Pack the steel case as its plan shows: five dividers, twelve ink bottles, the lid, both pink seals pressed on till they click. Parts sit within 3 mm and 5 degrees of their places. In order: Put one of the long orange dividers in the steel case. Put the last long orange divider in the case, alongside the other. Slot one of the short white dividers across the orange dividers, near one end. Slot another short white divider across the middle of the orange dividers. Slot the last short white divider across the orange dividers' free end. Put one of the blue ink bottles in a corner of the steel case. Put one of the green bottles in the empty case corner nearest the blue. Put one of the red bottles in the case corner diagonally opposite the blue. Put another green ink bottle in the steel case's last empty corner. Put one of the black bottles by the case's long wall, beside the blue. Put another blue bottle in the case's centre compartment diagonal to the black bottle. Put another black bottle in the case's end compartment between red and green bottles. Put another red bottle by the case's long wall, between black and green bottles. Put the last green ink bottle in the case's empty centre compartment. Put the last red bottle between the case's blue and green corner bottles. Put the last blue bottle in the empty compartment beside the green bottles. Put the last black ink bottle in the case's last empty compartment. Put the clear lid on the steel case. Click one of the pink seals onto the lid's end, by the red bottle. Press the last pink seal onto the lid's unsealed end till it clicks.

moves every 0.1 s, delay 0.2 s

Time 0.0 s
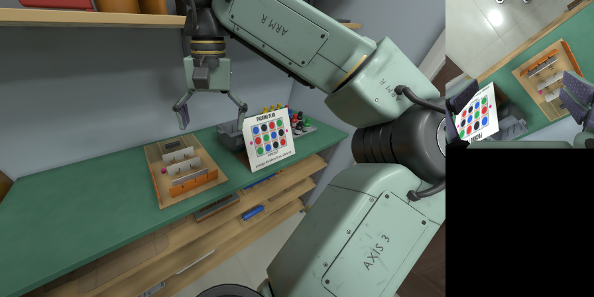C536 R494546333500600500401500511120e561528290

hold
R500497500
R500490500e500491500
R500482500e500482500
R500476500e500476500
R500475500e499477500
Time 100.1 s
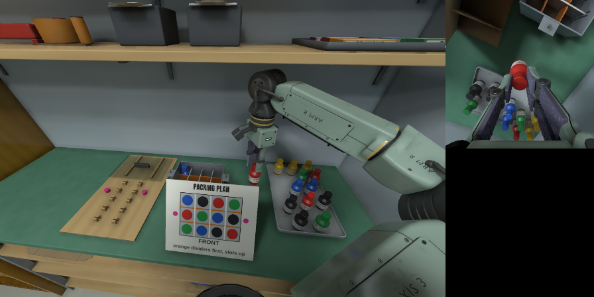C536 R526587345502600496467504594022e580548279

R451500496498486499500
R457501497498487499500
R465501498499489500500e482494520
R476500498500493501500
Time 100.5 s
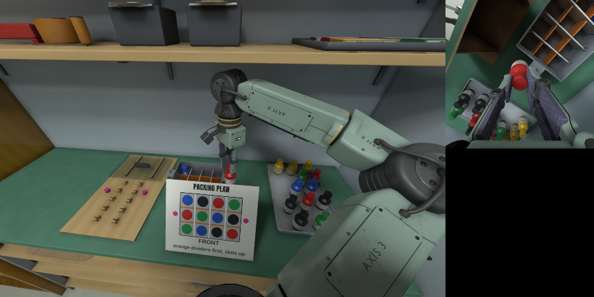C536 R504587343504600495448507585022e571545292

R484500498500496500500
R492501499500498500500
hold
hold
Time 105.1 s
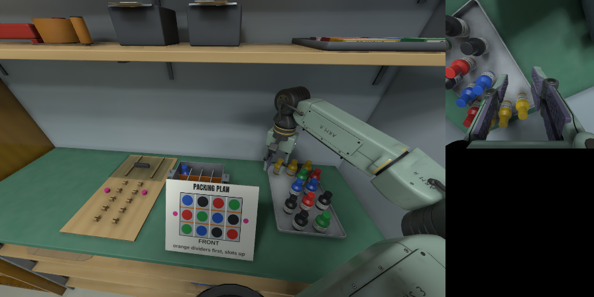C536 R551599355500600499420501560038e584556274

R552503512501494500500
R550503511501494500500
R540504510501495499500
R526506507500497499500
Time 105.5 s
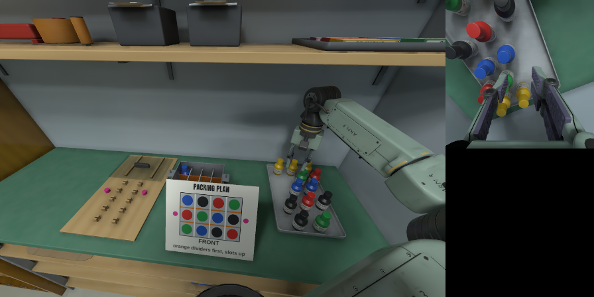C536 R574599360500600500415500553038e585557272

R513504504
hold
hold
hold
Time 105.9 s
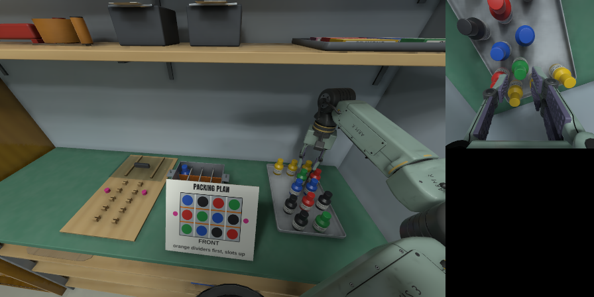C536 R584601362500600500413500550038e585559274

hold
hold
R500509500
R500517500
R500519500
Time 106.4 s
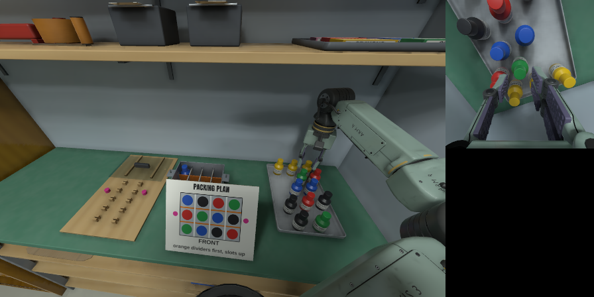C536 R584601362500600500413500550038e585559274

R500515500
R500511500
R500509500
R500506500
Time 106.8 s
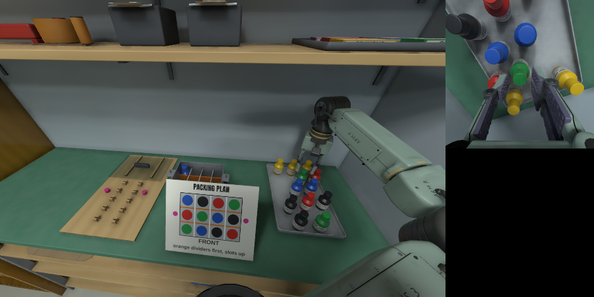C536 R583608362500600500413500550038e586562274

hold
hold
R501500500500500500481
hold
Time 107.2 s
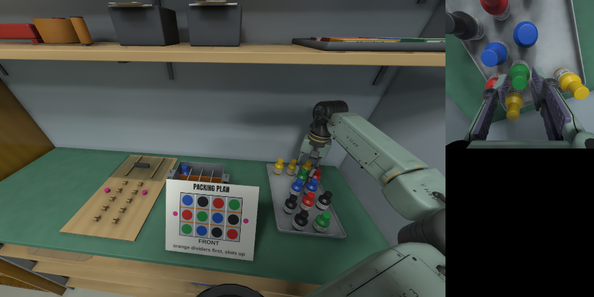C536 R583610362500600500413500550038e587564273

R500501500
hold
hold
R500500500500500500494
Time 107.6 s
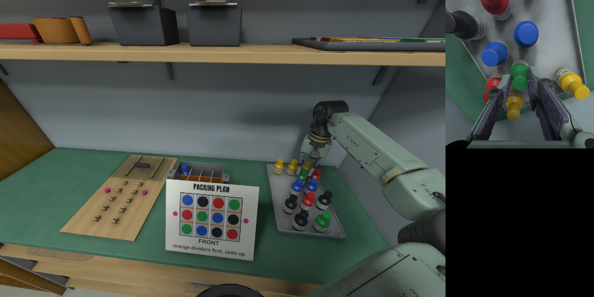C536 R584610362500600500413500550023e587564273

hold
hold
R499487500
R497473500500499500500
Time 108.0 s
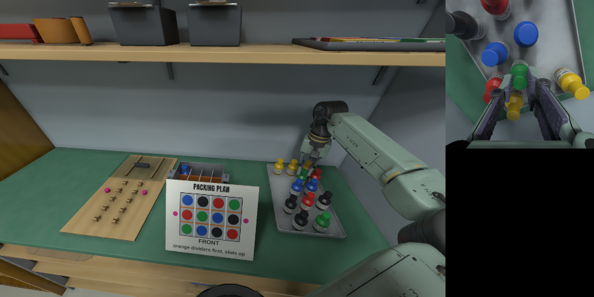C536 R584610362500600500413500550022e587564273

R488462500500495500500
R478461500500491500500
R465465501500487499500
R457474501499484499500
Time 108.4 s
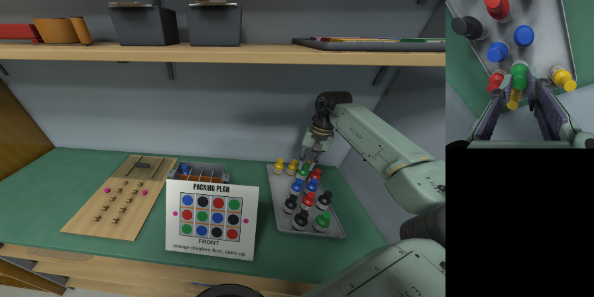C536 R582601362500600500412500547022e585559274

R452481501499481499500
R450487500499480499500
R451492500500481499500
R450495501500481500500
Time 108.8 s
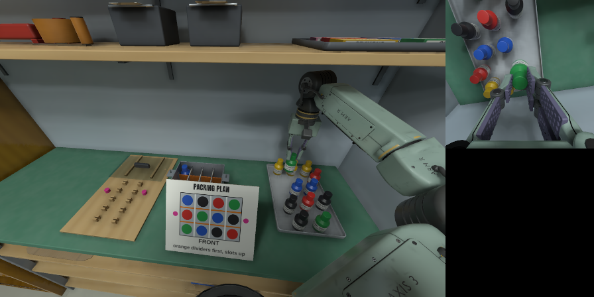C536 R564589363502600500403502526022e582553278

R450497501500481500500
R451498500500481499500
R450499500500481499500
R449500500500481499500
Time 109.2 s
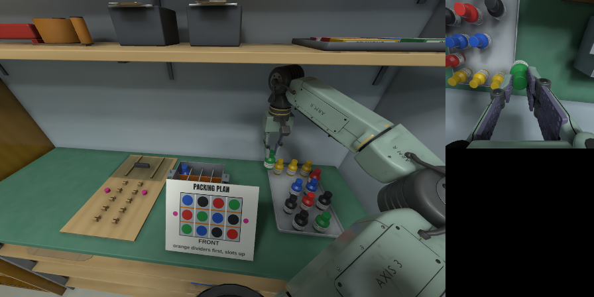C536 R541587363504600501400504495022e577551286

R450501501500481499500
R451500501500481499500
R451500501500481500500e480495523
R452500500501482500500
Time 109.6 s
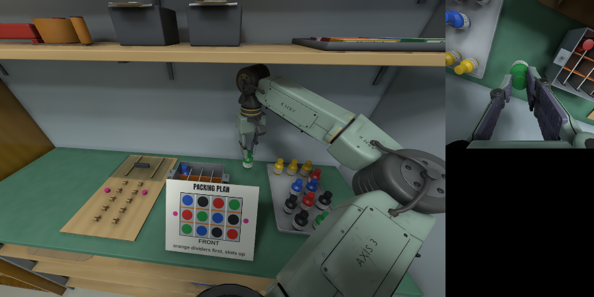C536 R522587363506600502405506470022e573550294

R458500500501484500500
R465500500500486500500
R476501501500491500500
R484501500500494500500
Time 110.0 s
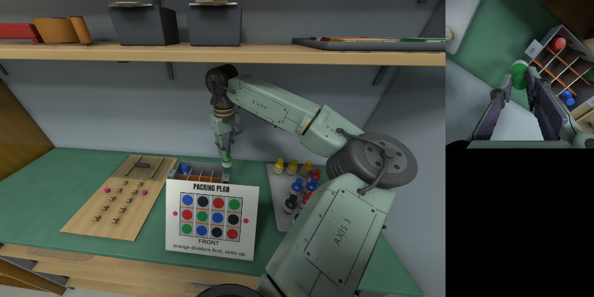C536 R502586363506600504416507446022e564549303

R492501500
hold
hold
hold
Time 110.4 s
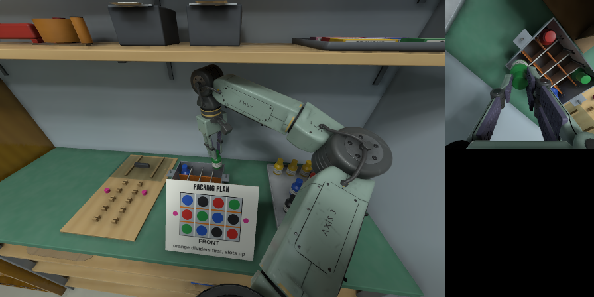C536 R494587363506600504422507438022e560549307

hold
R501503500500499500500
R501508500
R501516500
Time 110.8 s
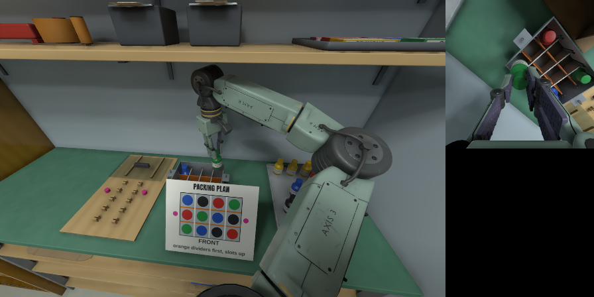C536 R495587363506600504422507438022e560549307

R501522500
R500525500
R500527500
R500527500
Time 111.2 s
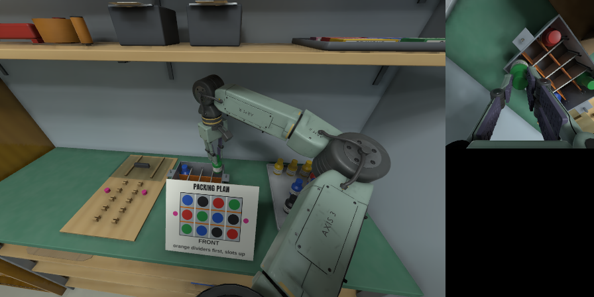C536 R495595363506600504422507438022e562552307

R500526500
R501519501500500501500
R501514501499499502500
R502510501498499502500
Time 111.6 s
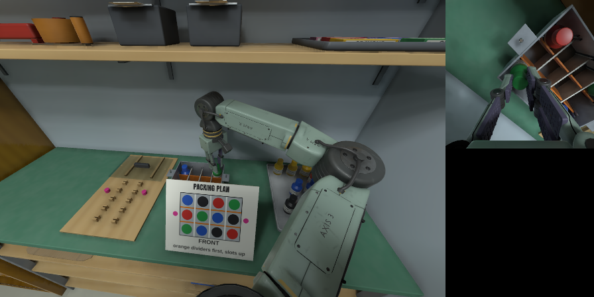C536 R495606364506600504422507437022e563557308

R502508501498500502500
R501505501
hold
R500501500
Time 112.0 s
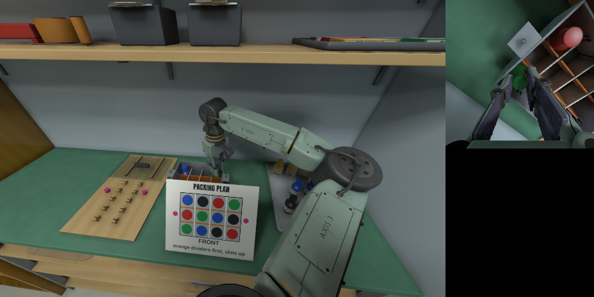C536 R496610364503600502422503437022e565561308

hold
R500501500500500500510
R500501500500500500504
R501501500
hold
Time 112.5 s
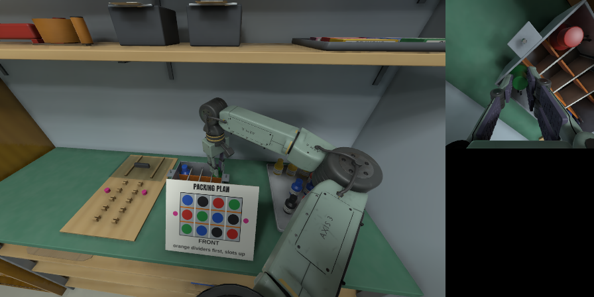C536 R496610364502600502423503437024e565561308

hold
hold
hold
R501489501500501500500
R502478500500502500512
